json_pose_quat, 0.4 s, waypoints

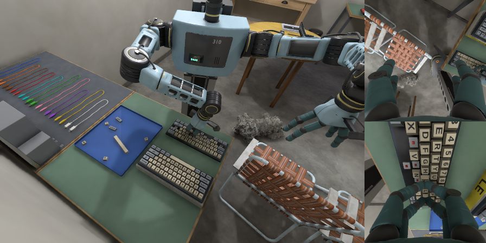R 358 -10 60, -10 -24 -97, 93 -38 0, 0, tips 18 -7 130, 19 6 131, -19 6 130, -19 -6 130. L 497 341 298, 0 0 -100, 0 -100 0, 112, tips 19 66 131, 19 -66 131, -19 -66 131, -19 66 131. Base. Camera 834 -35 688, -64 -4 -77, -13 99 6
{"right": {"position": [0.358, -0.010, 0.060], "rotation": [0.073, 0.823, 0.552, -0.109], "gripper": 0.000, "thumb": [0.018, -0.007, 0.130], "index": [0.019, 0.006, 0.131], "middle": [-0.019, 0.006, 0.130], "ring": [-0.019, -0.006, 0.130]}, "left": {"position": [0.497, 0.341, 0.298], "rotation": [0.001, 1.000, 0.000, -0.001], "gripper": 0.112, "thumb": [0.019, 0.066, 0.131], "index": [0.019, -0.066, 0.131], "middle": [-0.019, -0.066, 0.131], "ring": [-0.019, 0.066, 0.131]}, "base": [0.000, 0.000, 0.000]}

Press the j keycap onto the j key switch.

{"right": {"position": [0.357, -0.012, 0.059], "rotation": [0.074, 0.823, 0.552, -0.108], "thumb": [0.018, -0.001, 0.127], "index": [0.019, -0.005, 0.126], "middle": [-0.019, -0.003, 0.126], "ring": [-0.019, 0.004, 0.126]}, "left": {"rotation": [0.000, 1.000, 0.000, -0.001]}}
